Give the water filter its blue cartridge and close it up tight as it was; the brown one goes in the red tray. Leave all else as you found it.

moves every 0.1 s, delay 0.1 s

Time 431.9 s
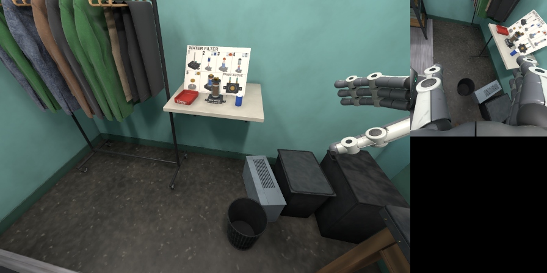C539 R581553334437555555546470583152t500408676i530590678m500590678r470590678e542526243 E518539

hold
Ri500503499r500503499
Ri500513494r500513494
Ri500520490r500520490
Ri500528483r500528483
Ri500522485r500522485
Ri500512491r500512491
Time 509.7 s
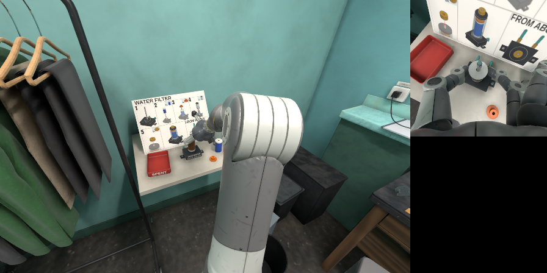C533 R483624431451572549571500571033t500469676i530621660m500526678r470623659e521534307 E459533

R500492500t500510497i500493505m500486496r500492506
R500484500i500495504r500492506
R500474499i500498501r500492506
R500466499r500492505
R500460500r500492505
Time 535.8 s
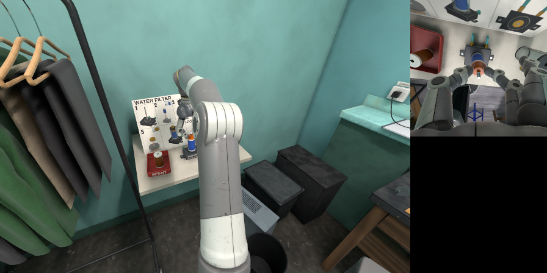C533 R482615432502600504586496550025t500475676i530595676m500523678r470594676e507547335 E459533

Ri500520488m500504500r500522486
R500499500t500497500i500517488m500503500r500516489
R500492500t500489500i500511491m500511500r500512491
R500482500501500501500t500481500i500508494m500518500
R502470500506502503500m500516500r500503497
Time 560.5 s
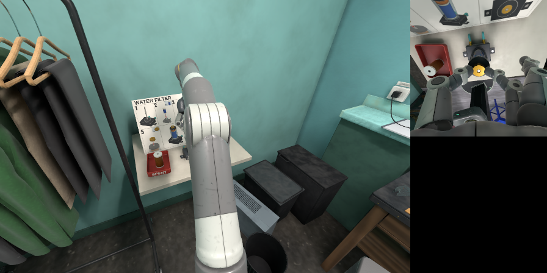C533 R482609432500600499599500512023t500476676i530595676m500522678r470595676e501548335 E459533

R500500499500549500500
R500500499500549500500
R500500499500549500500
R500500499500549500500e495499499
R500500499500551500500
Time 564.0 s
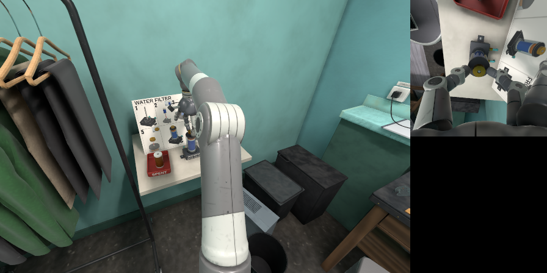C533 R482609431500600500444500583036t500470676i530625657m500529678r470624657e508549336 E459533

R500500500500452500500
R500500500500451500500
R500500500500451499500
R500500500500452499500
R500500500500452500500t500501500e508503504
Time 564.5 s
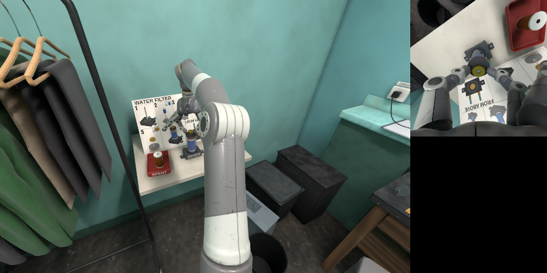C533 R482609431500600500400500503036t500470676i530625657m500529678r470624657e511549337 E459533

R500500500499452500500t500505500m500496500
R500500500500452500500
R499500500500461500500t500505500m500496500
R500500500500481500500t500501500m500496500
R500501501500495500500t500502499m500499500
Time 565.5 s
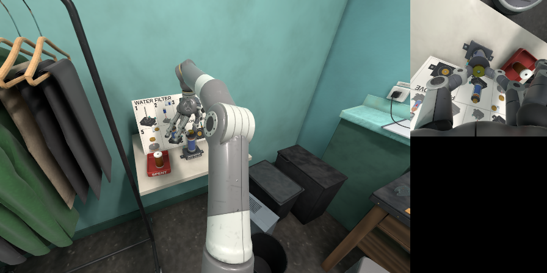C533 R482610432500600500429500430023t500476675i530618662m500523677r470619662e514551339 E459533

R500500500500543500500i500492506r500492506
R500500500500548500500i500492505r500492505
R500500500500549500500i500492505r500492505e497499499
R500500500500549500500i500492505r500492505
R500500501500548500500i500492505r500492505
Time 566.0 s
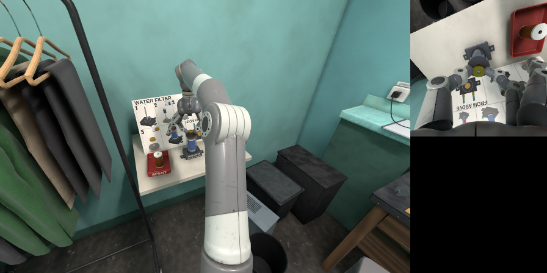C533 R482610432500600500400500506023t500476675i530606670m500523677r470607670e512550338 E459533

R500500501500548500500i500492504r500492504
R500500500500548500500r500493503
R500500500500548500500
R500500501500548500500i500497501r500497502
R500500501500548500500
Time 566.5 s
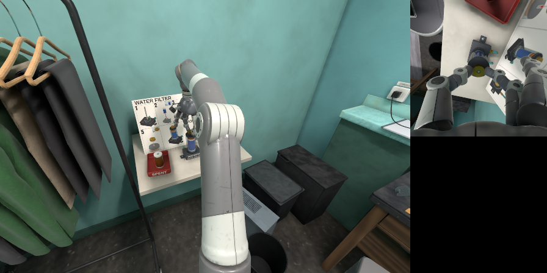C533 R482610432500600500446500584023t500476676i530597675m500522677r470596675e508549337 E459533

R500500500500549500500
R501500500500549500500e497499499
R501500500500548500500
R501500500500548500500
R500500500500549500500
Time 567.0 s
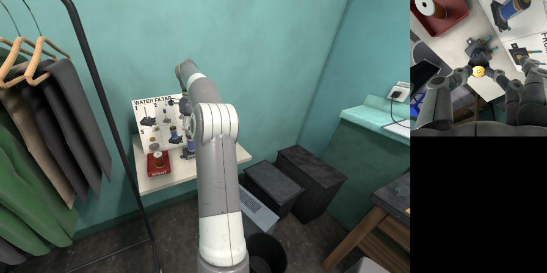C533 R482610432500600499536501593023t500476676i530595676m500522677r470595677e505549336 E459533

R501500500500550500500
R500500500500550500500
R500500500500551500500
R501500500500551500500
R500500500500551500500e496500499
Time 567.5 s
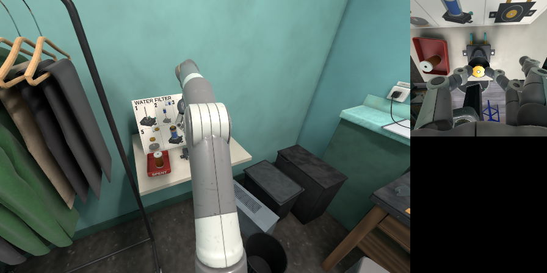C533 R482610432499600500597501523023t500476676i530595676m500522677r470595677e501548335 E459533

R500500500500550500500
R500500500500550500500
R500500500500551500500
R500500500499551500500
R500499500499550500500
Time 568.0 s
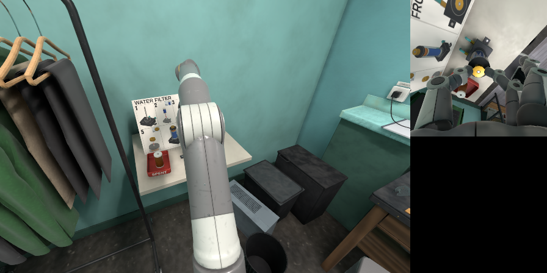C533 R482610432499600500573500432023t500476676i530595676m500522677r470595677e497548335 E459533

R500499500500550500500
R500499500500542499500t500504499m500495499
R500500500500524499500t500501500m500499500
R500500500500510500500t500499500m500501500
Rt500497500m500502500
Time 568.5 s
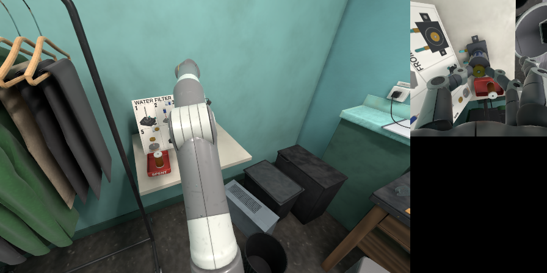C533 R482610432500600499511499401025t500475676i530595676m500523678r470595677e493549335 E459533

R500500500t500496500m500503500
Rm500503500
Rt500497500i500505497r500505497
Rt500498500i500517491m500502500r500516491
R500500500500490500500t500498500i500520488r500522486e505498500
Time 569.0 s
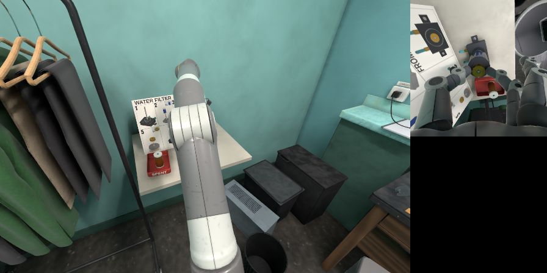C533 R482610432500600499510499400033t500471676i530597675m500527678r470597675e493549335 E459533

R500500500500470500500i500516490r500518488
R500500500500454500500i500513491m500501500r500514489
R500500500500449500500i500509494r500509493
R500499500501449500500i500507494r500506495
R500499500500449501500
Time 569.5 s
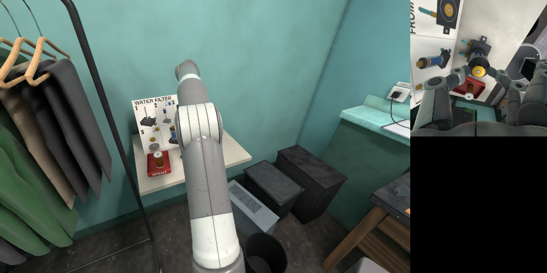C533 R482610432500600499572499431036t500469676i530622659m500528678r470622659e496549335 E459533

R500500499500449500500i500502498r500502499
R500501500500450500500i500503497
R500500500500451500500i500503497
R500500500500452500500i500505496e510501503
R500500500500452500500i500503497
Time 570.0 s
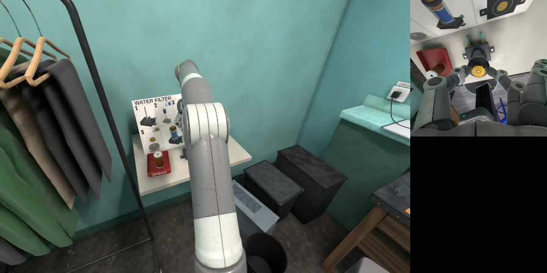C533 R482610432500600500598500521036t500469676i530619662m500528678r470625657e500548335 E459533

R500499500500451501500
R499500500500451500500i500505496
R500500500500452500500i500503497
R501500499500452500500
R501500500500452500500i500505496
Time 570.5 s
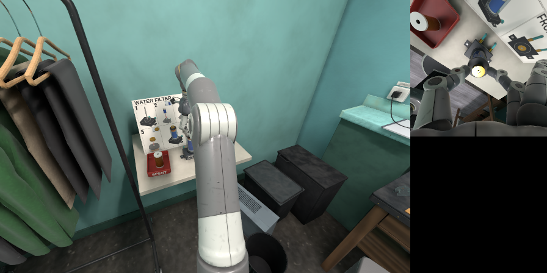C533 R482610432500600500540500592036t500469676i530620661m500528678r470625657e504549336 E459533

R500500500500452500500i500505496
R499500500500451500500
R500500500500451500500i500503497
R500500500500452500500e509502503
R501500500500452500500
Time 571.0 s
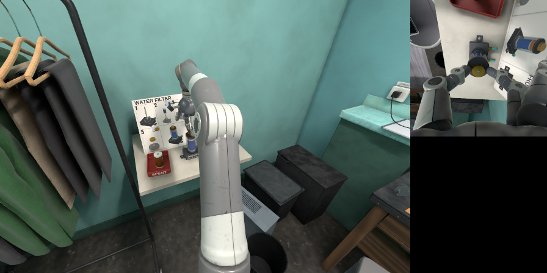C533 R482610432499600500449500586036t500469676i530624658m500528678r470625657e507549337 E459533

R501500500500451500500
R499500500500451500500
R499500500500452500500
R500500500500452500500
R500500500500452499500
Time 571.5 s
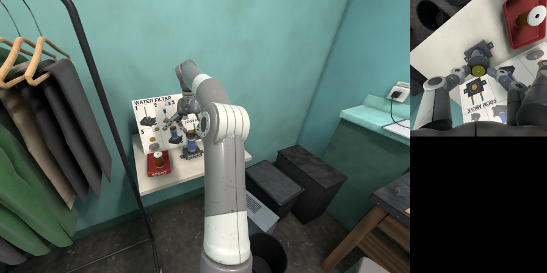C533 R482610432499600500400499509036t500469676i530624657m500528678r470625657e511550338 E459533

R500500500500452500500t500506500m500495500
R500500500500451500500e508502503
R501500500500456500500m500495500
R500500500500475500500t500501500m500499500
R499500500500492500500t500503499i500498501m500495498r500499501
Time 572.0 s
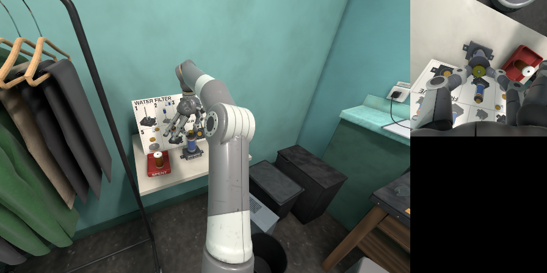C533 R482610432500600499428499430027t500474676i530624657m500525678r470625657e514551339 E459533

R500500500t500506498i500493506m500491497r500495504
Rt500507497i500493506m500489496r500492506
Ri500492506m500490497r500493506
R500499500500505500500t500507498i500492506m500489497r500492506
R500499500500523500500i500492506r500492506
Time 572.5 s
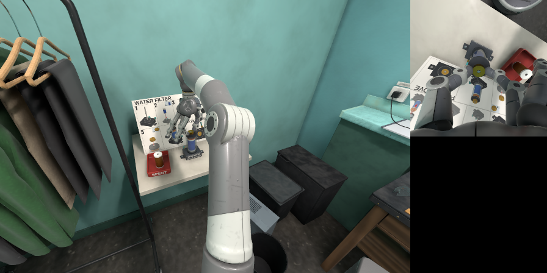C533 R482610432500600499430499429024t500476675i530616664m500523677r470618663e514551339 E459533

R500499500500541500500i500492505r500492506
R500499500500548500500i500492505r500492505
R500499500500548500500i500492505r500492505
R500499500500548500500i500492505r500495503
R500499500500549499500i500492504r500495503e497500498
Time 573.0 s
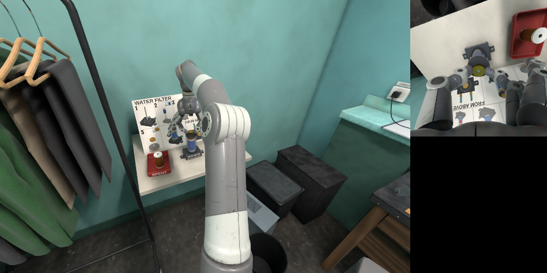C533 R482610432499600499400499500024t500475676i530604672m500523678r470605672e511550338 E459533

R500500500500548499500
R500500500500548500500
R500499500500549500500i500497501r500498501
R500499500500548500500
R500499500500548500500
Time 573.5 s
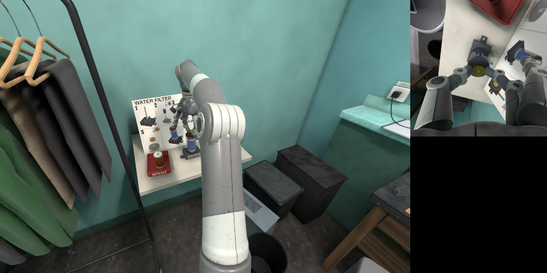C533 R482610432500600499442501581024t500475676i530596676m500522678r470601674e509550338 E459533

R500499500500548500500
R500499500500548500500
R500499500501548500500
R500499500501549500500
R500499500500549500500e497500499
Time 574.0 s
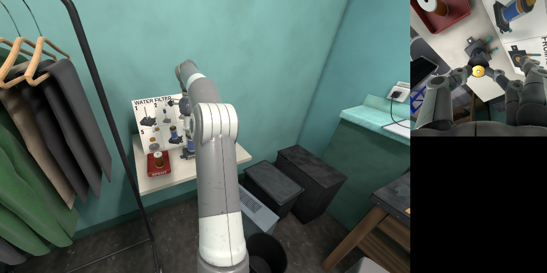C533 R482610432500600500530500595024t500475676i530595676m500522678r470600674e505549336 E459533

R500500500500550500500
R500499500500550500500
R500499500500550500500
R500500500500551500500
R500499500500551500500
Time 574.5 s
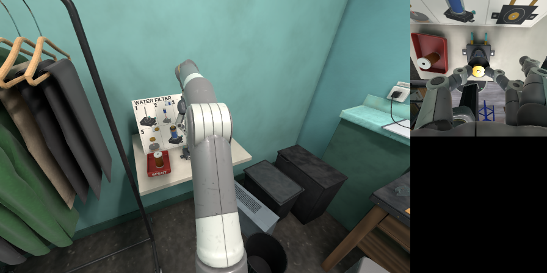C533 R482610432500600500596500529024t500475676i530595676m500522678r470600674e502548335 E459533

R500499500500551500500
R500499500500550500500
R500499500500550500500
R500499500500551500500e495500500
R500499500500551500500
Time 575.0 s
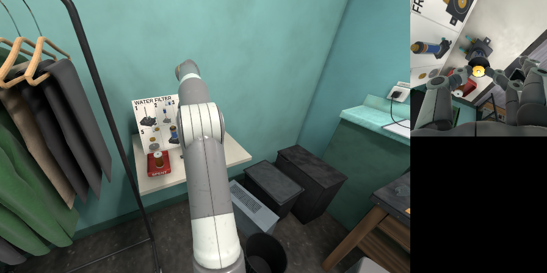C533 R482610432500600500577500436024t500475676i530595676m500522678r470600674e497548335 E459533

R500499500500550500500
R500499500500546500500t500505498m500493498r500499500
R501499500500530500500t500502499m500498499
R501499500500513500500t500499500m500501500r500501500
R500499500500504500500t500498500m500502500r500501500
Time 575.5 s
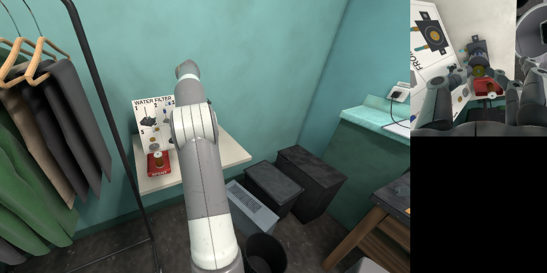C533 R482610432499600500512500401025t500475676i530595676m500523678r470599675e494549334 E459533

Rt500496500m500503500
R500500500t500496500m500503500
Ri500504498m500503500r500503498
R500500500500495500500t500498500i500515492r500512492
R500500500500476500500i500517491r500514491
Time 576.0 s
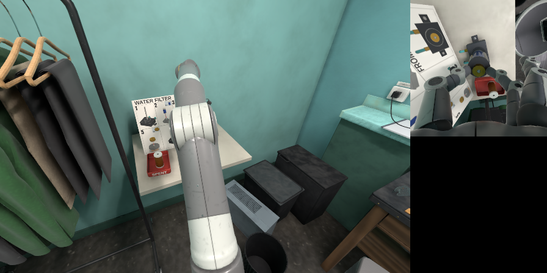C533 R482610432499600500511500401034t500470676i530597675m500527678r470602674e494549334 E459533

R500500500500457500500i500516490r500515490
R500500500500450500500i500514490r500513490
R500500500500449500500i500512491r500509492
R500499500500450500500i500509493r500505495e511499501
R500499500500451500500r500503497
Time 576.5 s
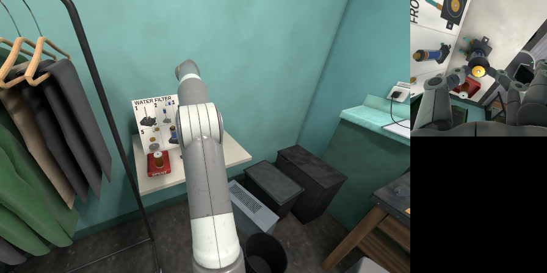C533 R482610432500600499581500442035t500470676i530621660m500528678r470619662e496549335 E459533

R500500500501452500500i500502498r500503497
R499500500500452501500r500503497
R500500499500451500500i500501499r500503497
R501501500500451500500
R500500499500452500500
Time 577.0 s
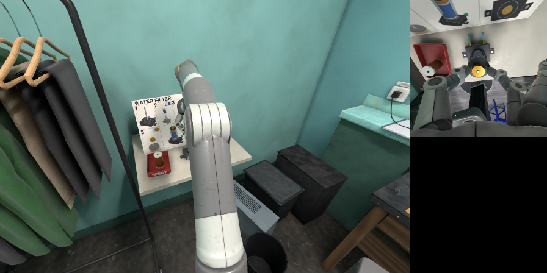C533 R482610432500600500595500532035t500470676i530624657m500528678r470616664e501548335 E459533

R500500500500452500500
R500500500500451500500r500506495
R500500500500451500500
R500500500500452500500e509503503
R500500500500452500500r500505496
